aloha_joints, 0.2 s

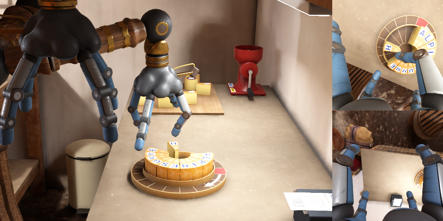R joints 38 106 -84 83 106 -98 -43, 756 -201 310, 0 0 -100, 0 100 0, 195, tips 0 -110 179, 109 0 179, 0 109 179, -109 0 179. L joints -57 79 83 121 -87 -98 137, 577 256 117, -1 8 -100, 94 34 1, 68, tips 0 44 179, 146 0 157, 0 -44 179, -144 0 160. Torso joints 271. Base. Camera 1370 -680 573, -60 73 -31, 77 64 1
[-0.993, 1.385, 1.443, 2.116, -1.518, -1.712, 2.383, 0.35, 0.000, 0.044, 0.179, 0.146, 0.000, 0.157, 0.000, -0.044, 0.179, -0.144, 0.000, 0.160, 0.658, 1.858, -1.465, 1.446, 1.843, -1.705, -0.749, 1.00, 0.000, -0.110, 0.179, 0.109, 0.000, 0.179, 0.000, 0.109, 0.179, -0.109, 0.000, 0.179, 0.271, 0.000, 0.000, 0.000]

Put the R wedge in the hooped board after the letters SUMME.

[-0.916, 1.382, 1.453, 2.192, -1.517, -1.708, 2.234, 0.35, 0.000, 0.044, 0.179, 0.146, 0.000, 0.158, 0.000, -0.044, 0.179, -0.147, 0.000, 0.156, 0.658, 1.857, -1.466, 1.446, 1.843, -1.704, -0.749, 1.00, 0.000, -0.110, 0.179, 0.109, 0.000, 0.179, 0.000, 0.109, 0.179, -0.109, 0.000, 0.179, 0.272, 0.000, 0.000, 0.000]
